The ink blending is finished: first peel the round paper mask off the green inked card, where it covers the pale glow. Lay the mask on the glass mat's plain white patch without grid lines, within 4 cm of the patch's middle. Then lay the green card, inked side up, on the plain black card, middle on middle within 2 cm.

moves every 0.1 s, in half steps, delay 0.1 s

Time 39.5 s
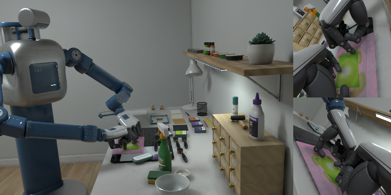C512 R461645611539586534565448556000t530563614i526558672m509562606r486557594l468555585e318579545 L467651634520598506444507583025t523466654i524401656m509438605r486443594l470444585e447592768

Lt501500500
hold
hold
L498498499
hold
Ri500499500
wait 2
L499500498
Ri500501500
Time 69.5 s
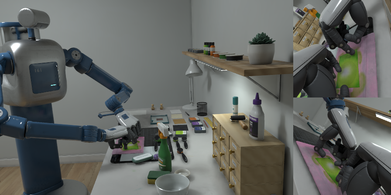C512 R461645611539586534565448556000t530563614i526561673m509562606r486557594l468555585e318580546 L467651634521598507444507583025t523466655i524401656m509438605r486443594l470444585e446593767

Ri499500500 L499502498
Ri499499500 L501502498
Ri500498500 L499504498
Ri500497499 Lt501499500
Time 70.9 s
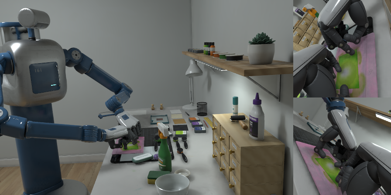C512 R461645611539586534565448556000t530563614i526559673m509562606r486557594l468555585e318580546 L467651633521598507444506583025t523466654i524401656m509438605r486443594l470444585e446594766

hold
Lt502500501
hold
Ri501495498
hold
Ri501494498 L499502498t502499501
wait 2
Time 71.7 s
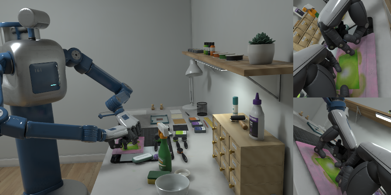C512 R461645611539585534565448556000t530563614i526559673m509562606r486557594l468555585e318580546 L467651633521598507444506583026t523467655i524401656m509438605r486443594l470444585e446594766

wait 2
Ri500496498 L499502498
Ri500497498 Lt503498501
Ri500498499
Ri500499499
Lt503497500
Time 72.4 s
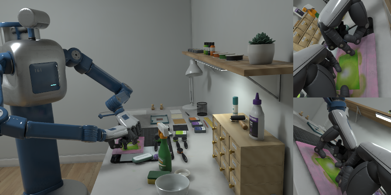C512 R461645611539586534565448556000t530563614i526559673m509562606r486557594l468555585e318580546 L468651633521598507444506583026t523467655i524401656m509438605r486443594l470444585e446594766

Ri500499499 L499504498
hold
L499502496t503496500
Ri500498499
R496510501i500497499
hold
Ri500496499 Lt503495500
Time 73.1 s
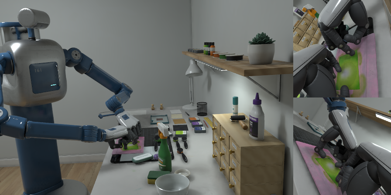C512 R461645611539586534565448556000t530563614i526560673m509562606r486557594l468555585e318580546 L468651633521598507444506583027t523467655i524401656m509438605r486443594l470444585e446594765

Ri500496498 L499502498
hold
Ri501495497 L499502496t503494499
hold
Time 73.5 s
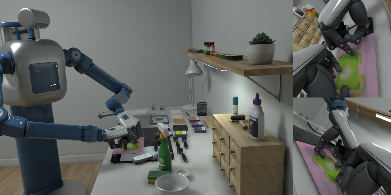C512 R461645611539585534565448556000t530563614i526559673m509562606r486557594l468555585e318580546 L468651633521598507444506583026t523467655i524401656m509438605r486443594l470444585e446594766

Ri501495498
R496510501
Lt504493499
hold
Ri500496498
Ri500497499 L500500494
hold
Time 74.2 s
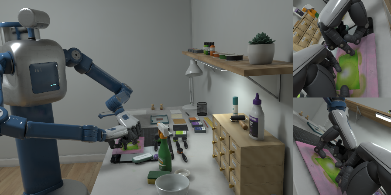C512 R461645611539585534565448556000t530563614i526558673m509562606r486557594l468555585e318580546 L468651633521598507444506583026t523467655i524401656m509438605r486443594l470444585e446594765

Ri500498499 Lt504492499
Rt500501500i500498499 Lt504492498
hold
Ri500498499 Lt504491498
Ri500499499
Ri499500499
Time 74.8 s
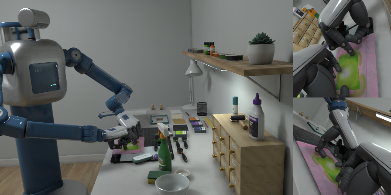C512 R461646610539586534565448556000t529561615i526561674m509562606r486557594l468555585e318580546 L468651632521598507444506583026t523467655i524401656m509438605r486443594l470444585e446594765

Ri499501500
R499508502i499502500
Ri499503501 Lt504490498
Rt500502500i498504501
Ri498505501
Ri498506502
R499508504i498507502 L499498496t504490497
Ri498507502
Ri497508502 Lt501498499
R498508501t501502499 Lt498506502
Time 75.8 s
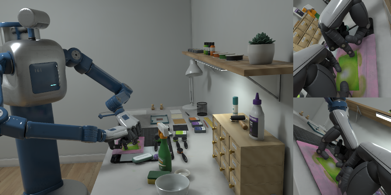C512 R461646610539586534565448556000t529561615i525563675m509562606r486557594l468555585e318580546 L468651632521598507444506583017t527457652i524401656m509438605r486443594l470444585e446594765

Ri497508503 Lt497508502
Ri497509503 L498498501
Ri497510503
hold
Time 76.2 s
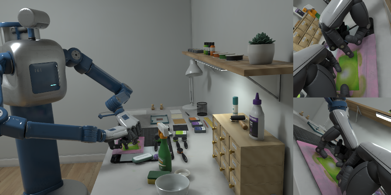C512 R461646610539586534565448556000t530563614i524568677m509562606r486557594l468555585e318580546 L468651632521598507444507583024t524465654i524401656m509438605r486443594l470444585e446594765

Ri497506501
R499508502
Ri498504501
Ri496510502 L498500499
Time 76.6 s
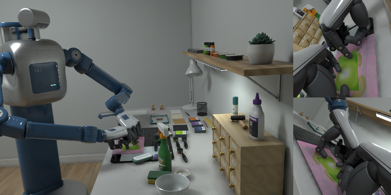C512 R461646610539586534565448556000t530563614i524573678m509562606r486557594l468555585e318580546 L468651632521598507444507583025t524465654i524401656m509438605r486443594l470444585e446594765

Ri499500500
R498508501i499499499
Ri499495499
Ri500495498 L498498499t499501501
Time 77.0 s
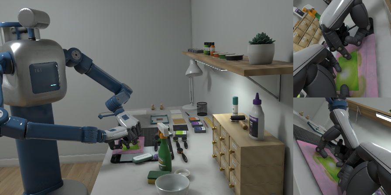C512 R461646611539585534565448556000t530563614i523576679m509562606r486557594l468555585e318581546 L468651632521598507444506583025t524465654i524401656m509438605r486443594l470444585e446594765

R498508501i500493498
Ri501491497
hold
Ri501490496
Ri501489496
Ri501488496
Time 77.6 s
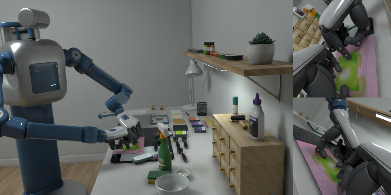C512 R462646611540585534565448556000t530563614i524573678m509562606r486557594l468555585e318581546 L468651632521598507444506583025t523466655i524401656m509438605r486443594l470444585e446594765

Ri502487495 L500498500
Ri502486495 Lt500501500
Ri502485494
Ri502485494
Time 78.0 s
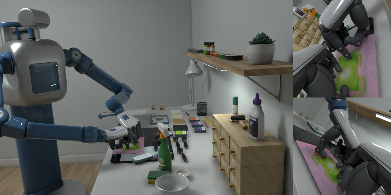C512 R462646611540585534565448556000t530563614i524570677m509562606r486557594l468555585e318581546 L468651632521598507444506583025t523466655i524401656m509438605r486443594l470444585e446594765

Ri502488495
Ri502487495 Lt501500500
R492510498
Ri502486494 L499498498
Ri503483493
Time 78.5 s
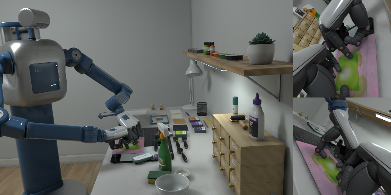C512 R462646611540585534565448556000t530563614i524568677m509562606r486557594l468555585e318581546 L468651632521598507444507583026t524466654i524401656m509438605r486443594l470444585e446594765

R494510498i503484493
Ri503484493 Lt500499500
Ri502488494
Ri502488495
R494510498i502491496
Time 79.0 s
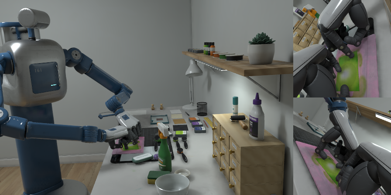C512 R462645611540585534565448555000t530563614i525562675m509562606r486557594l468555585e318581546 L468651631521598507444507583025t524466654i523401656m509438605r486443594l470444585e446594765

Ri501492496
Ri502489495 L498496499
R496508499i501494497 L498492501
Ri501496498 L496490505498498499500
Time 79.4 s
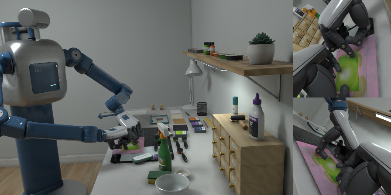C512 R461646611539585534565448556000t530561614i526561674m509562606r486557594l468555585e318580546 L468651631521598507444507583025t524466654i524401656m509438605r486443594l470444585e446594764

Ri500496498 L495492509
Ri500497498 L495494509500500500500
Ri500498499
Ri500499499 L498498499
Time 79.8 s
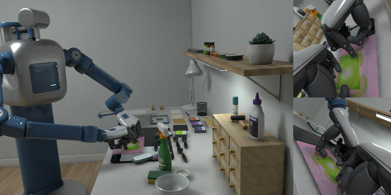C512 R461646611539586534565448556000t530561614i525562675m509562606r486557594l468555585e318580546 L468650633521598506443507582025t524466654i524401656m509438605r486443594l470444585e446593766

Ri499500499
Ri499500500
Ri499501500
Ri499501500
R498506501i500498499
R498504501
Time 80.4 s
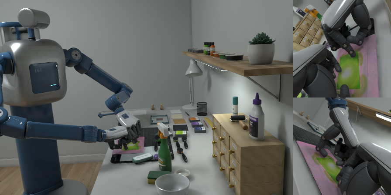C512 R461646611539586534565448556000t530561614i525563675m509562606r486557594l468555585e318580546 L468650633521598506444507582025t524466654i524401656m509438605r486443594l470444585e446593766

Ri500499499
hold
Ri499500500
Ri499501500
Ri499502501
R498504499t500501500i499503501
L498498501500502500500
Ri498504501 L499498502
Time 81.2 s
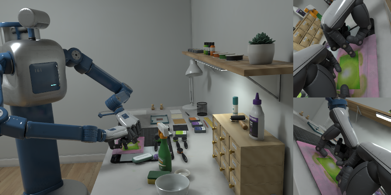C512 R461646611539586534565448556000t530562614i525564675m509562606r486557594l468555585e318580545 L468650633521598506444507582025t524466654i524401656m509438605r486443594l470444585e446593766

Ri498505501 L503498503
L506500502
L502502501
Ri498505502 L500504500
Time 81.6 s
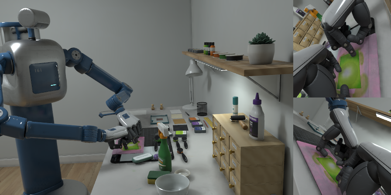C512 R461646611539586534565448556000t530562614i525564675m509562606r486557594l468555585e318580545 L468650633521598506444507583025t524466654i524401656m509438605r486443594l470444585e447593767

Ri498506502
Ri498506502
Ri498507502
hold
hold
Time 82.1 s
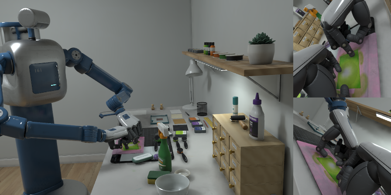C512 R461646610539586534565448556000t530563614i524568677m509562606r486557594l468555585e318580546 L469651633521598506444507583025t524466654i524401656m509438605r486443594l470444585e446593767

L498500501
R498504501
L498500499
L498500499
hold
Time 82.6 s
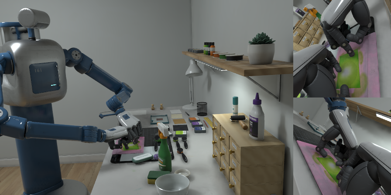C512 R461646610539586534565448556000t530563614i524568677m509562606r486557594l468555585e318580546 L469651633521598506444507583025t524466654i524401656m509438605r486443594l470444585e446593767

L498500499
L498498499
Lt500501500
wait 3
Lt500500501
hold
L498498499
hold
hold
L499500498
hold
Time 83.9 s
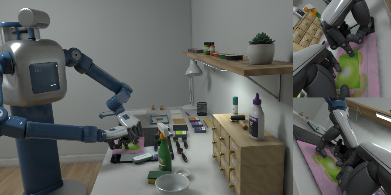C512 R461646610539586534565448556000t530563614i524568677m509562606r486557594l468555585e318580546 L469651633521598506444507583025t524466655i524401656m509438605r486443594l470444585e446593767

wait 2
L498496499
L498494499
L498492499
L498492499t500500499
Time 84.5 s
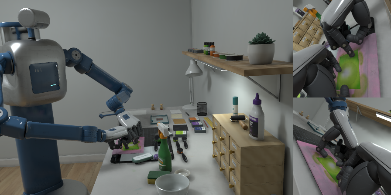C512 R461646610539586534565448556000t530563614i524568677m509562606r486557594l468555585e318580546 L469651633521598506444507583025t523466655i524401656m509438605r486443594l470444585e446593766

hold
hold
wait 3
L495498503
L495498505
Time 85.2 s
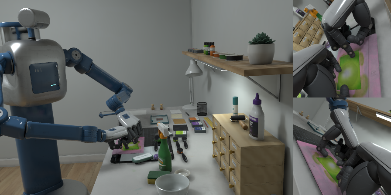C512 R461646610539586534565448556000t530563614i524568677m509562606r486557594l468555585e318580546 L469650633521598506444507583025t524466654i523401656m509438605r486443594l470444585e447593766

L495500505
L498502501
Ri498504501
hold
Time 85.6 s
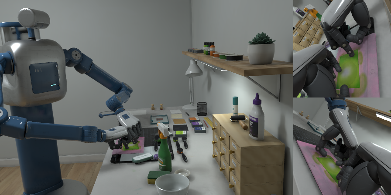C512 R461646611539586534565448556000t530563614i524568677m509562606r486557594l468555585e318580546 L468651633521598506444507583025t524466654i524401656m509438605r486443594l470444585e446593767

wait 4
L498500499
hold
hold
L498500501
hold
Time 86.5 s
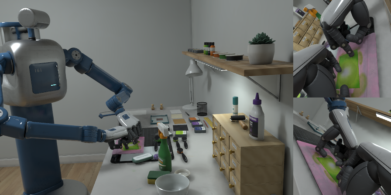C512 R461646610539586534565448556000t530563614i524568677m509562606r486557594l468555585e318580546 L468651633521598506444507583025t524466654i524401656m509438605r486443594l470444585e446593767

L498500499
Ri498505501 L498500499
L498502499
L498498501t500500501
Ri498507501
Ri498508502
